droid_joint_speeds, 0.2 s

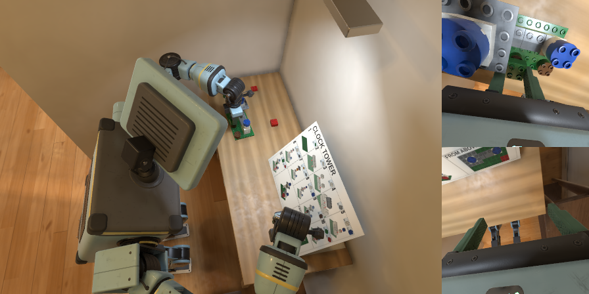R joints 135 43 -87 101 -75 101 -120, 500 -210 203, 0 0 -100, 0 -100 0, 110. L joints 107 73 -75 116 -92 94 -129, 441 379 60, 0 0 -100, 16 -99 0, 30. Torso joints 377. Base. Camera 315 -363 1116, 4 49 -87, 99 -13 -3

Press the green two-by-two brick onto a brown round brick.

[0.00, -0.01, 0.00, -0.01, 0.00, 0.00, 0.00, 0.00, 0.12, 0.00, -0.20, -0.02, -0.01, -0.09, -0.01, 1.00, 0.000, 0.000, 0.000, 0.00]
